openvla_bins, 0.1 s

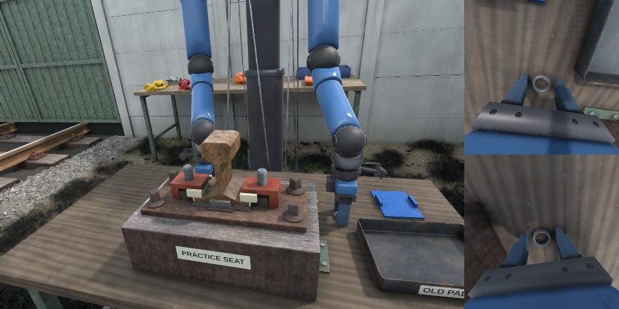R -75 133 890, 6 91 40, 25 -41 88, 54. L 310 169 742, 8 91 40, -25 40 -88, 54. Base. Camera 486, -7 -91 -40

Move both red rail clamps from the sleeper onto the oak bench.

128 128 128 128 128 128 146 128 127 128 128 128 128 146 128 128 128
